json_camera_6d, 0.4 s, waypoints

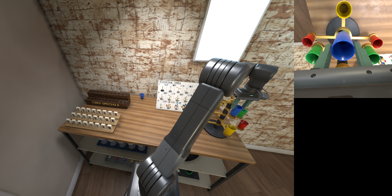R 564 57 607, 1 80 61, -99 -9 13, 46. Base. Head 9 36. Camera 1487, 0 -81 -58
{"arm": {"position": [0.564, 0.057, 0.607], "rotation": [-0.157, 0.598, -0.786, -0.988, -0.089, 0.129], "gripper": 0.046}, "base": [0.000, 0.000, 0.000], "head": [0.149, 0.620]}

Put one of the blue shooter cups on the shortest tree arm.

{"arm": {"position": [0.563, 0.066, 0.613], "rotation": [-0.157, 0.598, -0.786, -0.988, -0.090, 0.129], "gripper": 0.041}, "base": [0.000, 0.000, 0.000], "head": [0.153, 0.618]}
